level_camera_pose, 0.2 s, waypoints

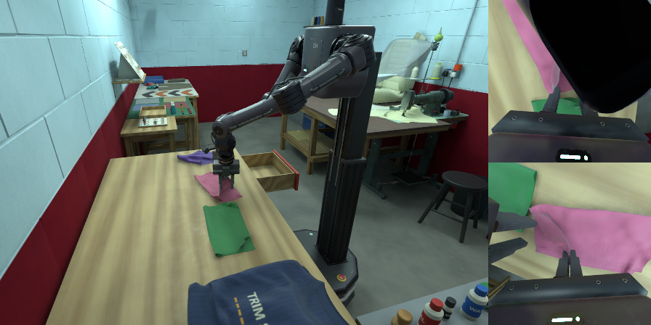R -91 596 1124, 5 99 -15, -66 14 74, 2. L -76 593 1030, -1 100 6, 100 0 6, 36. Base. Camera 1463, 0 42 91, 100 0 0
R477649531505599485434514574002 L481648508499600506600500506036 B500500500

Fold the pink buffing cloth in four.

R475649532507599485435517574000 L483650509498600506598500521036
